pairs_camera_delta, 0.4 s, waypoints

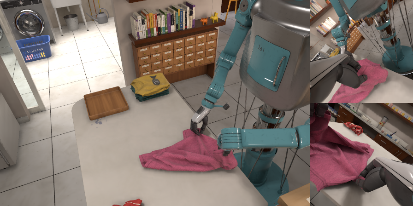R 228 147 1204, 14 87 48, -91 31 -28, 0, tips 16 43 122, 17 57 125, 4 52 122. L 281 208 982, 8 79 61, -1 61 -79, 0, tips 19 -45 121, 22 -58 126, 4 -51 123. Base. Camera 899, -7 -79 -61

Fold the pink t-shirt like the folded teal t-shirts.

R: position x=-13 y=-23 z=+31 rotation rx=-1.0 ry=+1.1 rz=+0.2 thumb thumb_x=+2 thumb_y=+21 thumb_z=-10 index index_x=+3 index_y=-18 index_z=-7 middle middle_x=+1 middle_y=-4 middle_z=-2 | L: position x=-7 y=-6 z=-10 rotation rx=-0.1 ry=-1.0 rz=-0.8 thumb thumb_x=-1 thumb_y=-21 thumb_z=-10 index index_x=-3 index_y=+20 index_z=-9 middle middle_x=+0 middle_y=+3 middle_z=-2 | base forward=+0 left=+0 turn_left=+0.0
